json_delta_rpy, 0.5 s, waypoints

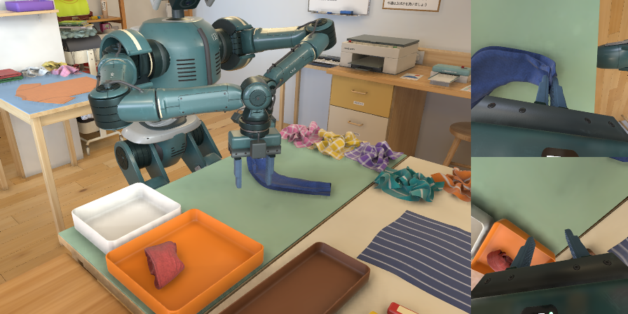R 510 -197 123, -1 0 -100, 58 81 -1, 60. L 316 48 56, -11 4 -99, -88 46 11, 6. Base. Camera 1040 -816 565, -62 66 -42, 73 69 -1

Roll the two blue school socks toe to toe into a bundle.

{"right": {"position": {"x": -0.1, "y": -0.1, "z": -0.2}}, "left": {"position": {"x": 27.5, "y": -11.7, "z": 16.4}, "rotation": {"roll": 4.1, "pitch": 8.3, "yaw": 1.4}, "grip": 0.03}, "base": {"forward": -0.2, "left": -0.2, "turn_left": 0.0}}
